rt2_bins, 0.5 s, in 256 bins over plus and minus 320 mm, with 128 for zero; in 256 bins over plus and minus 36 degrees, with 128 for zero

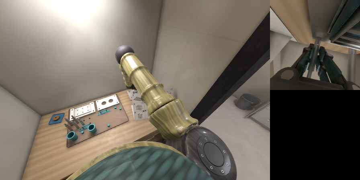R 680 -621 71, -37 -77 -51, 91 -42 -2, 17. Base. Head -36 43. Camera 118 -49 828, 59 -42 -68, -58 -81 0

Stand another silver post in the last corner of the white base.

0 128 129 128 128 128 128 183 128 128 128 128 128
